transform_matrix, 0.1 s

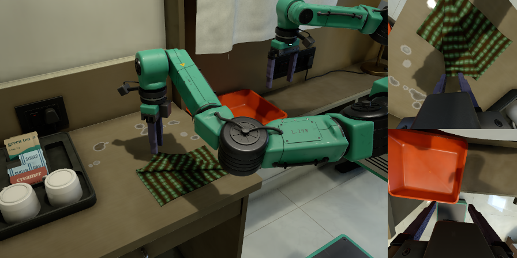R 475 27 180, 0 0 -100, 0 -100 0, 80. L 446 489 118, -2 2 -100, -69 72 3, 29. Camera -213 770 644, 71 -43 -56, -52 -85 0
right matrix: 1.000 0.000 -0.003 0.475 0.000 -1.000 -0.002 0.027 -0.003 0.002 -1.000 0.180; gripper: 0.080
left matrix: -0.723 -0.690 -0.022 0.446 -0.690 0.723 0.020 0.489 0.001 0.030 -1.000 0.118; gripper: 0.029

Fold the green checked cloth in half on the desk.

right matrix: 1.000 0.000 -0.002 0.475 0.000 -1.000 -0.001 0.027 -0.002 0.001 -1.000 0.180
left matrix: -0.753 -0.658 -0.022 0.449 -0.658 0.753 0.020 0.487 0.003 0.030 -1.000 0.103
